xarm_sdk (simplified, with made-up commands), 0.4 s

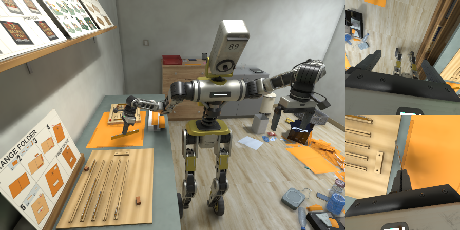R 30 -555 940, 14 -31 -94, -91 -41 0, 3. L 464 156 1226, 0 0 -100, 0 -100 0, 110. Base. Camera 1030 -352 1603, -87 9 -48, 9 100 2
right.set_servo_cartesian([29.9, -555.0, 940.0, -179.8, -19.9, -65.8])
right.set_gripper_position(22)
left.set_servo_cartesian([464.0, 155.6, 1225.6, 180.0, 0.0, 0.1])
left.set_gripper_position(850)
base.move(0.0, 0.0, 0.0)

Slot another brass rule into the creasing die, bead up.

right.set_servo_cartesian([-91.3, -556.1, 939.6, -179.9, -19.8, -94.5])
right.set_gripper_position(0)
left.set_servo_cartesian([464.0, 155.4, 1226.1, 180.0, 0.0, 0.1])
